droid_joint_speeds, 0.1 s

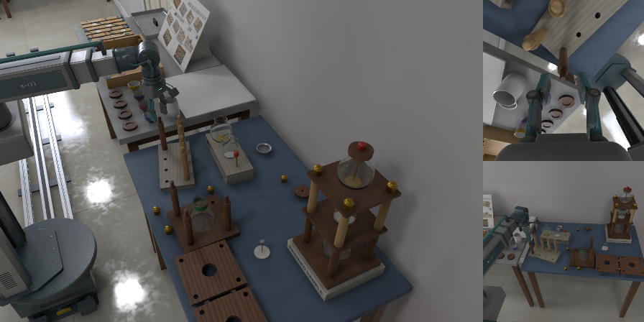R joints 16 96 42 49 0 -96 44, 576 -150 183, 0 0 -100, -87 -50 0, 42. Torso joints 587. Camera 297 -1339 1011, 34 66 -67, 89 -46 -1

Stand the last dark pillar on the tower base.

[0.00, -0.27, -0.002, -0.002, 0.00, 0.27, 0.00, 0.57, 0.000]
